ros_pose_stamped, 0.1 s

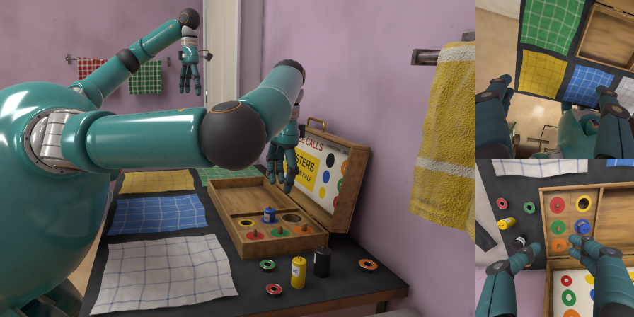R 498 -303 171, 1 1 -100, 21 98 1, 43, tips 0 -31 146, 12 29 147, -12 30 147. L 468 241 348, 0 0 -100, 0 -100 0, 126, tips 0 75 145, 12 -74 147, -12 -74 147. Base. Camera 79 -899 413, 44 86 -25, 89 -45 2
right_pose: {position: {x: 0.4981, y: -0.3029, z: 0.1712}, orientation: {x: 0.105, y: 0.995, z: 0.004, w: 0.003}}
right_gripper: {position: 0.0432}
right_thumb: {thumb_x: 0.0000, thumb_y: -0.0307, thumb_z: 0.1457}
right_index: {index_x: 0.0115, index_y: 0.0295, index_z: 0.1472}
right_middle: {middle_x: -0.0115, middle_y: 0.0297, middle_z: 0.1467}
left_pose: {position: {x: 0.4676, y: 0.2407, z: 0.3478}, orientation: {x: 1.000, y: 0.000, z: 0.000, w: 0.001}}
left_gripper: {position: 0.1261}
left_thumb: {thumb_x: 0.0000, thumb_y: 0.0751, thumb_z: 0.1454}
left_index: {index_x: 0.0115, index_y: -0.0741, index_z: 0.1465}
left_middle: {middle_x: -0.0115, middle_y: -0.0741, middle_z: 0.1465}
base: {forward: 0.0000, left: 0.0000, turn_left: 0.000}

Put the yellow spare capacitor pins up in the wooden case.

right_pose: {position: {x: 0.4898, y: -0.3318, z: 0.1618}, orientation: {x: 0.105, y: 0.994, z: 0.004, w: 0.003}}
right_gripper: {position: 0.0434}
right_thumb: {thumb_x: 0.0000, thumb_y: -0.0309, thumb_z: 0.1457}
right_index: {index_x: 0.0115, index_y: 0.0296, index_z: 0.1471}
right_middle: {middle_x: -0.0115, middle_y: 0.0297, middle_z: 0.1466}
left_pose: {position: {x: 0.4676, y: 0.2408, z: 0.3470}, orientation: {x: 1.000, y: 0.000, z: 0.000, w: 0.000}}
base: {forward: 0.0001, left: -0.0001, turn_left: 0.001}
